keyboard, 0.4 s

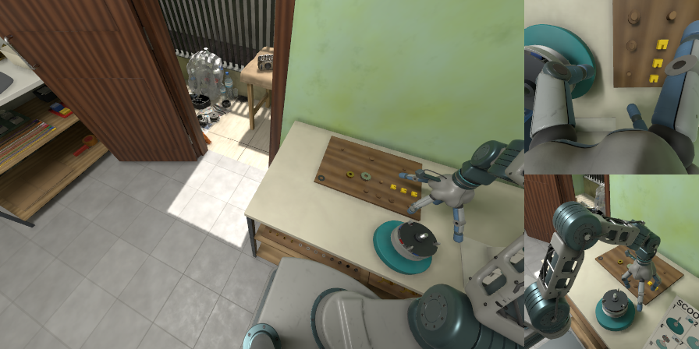R 561 635 298, -1 100 0, 95 1 32, 90, tips 0 -52 158, 124 0 138, 0 57 158, -124 0 138. Base. Camera 1542, 0 83 56, 100 0 0

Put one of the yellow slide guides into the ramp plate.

> d35 f18 w55 q27 x37 thumb 0 15 0 middle 0 -16 0
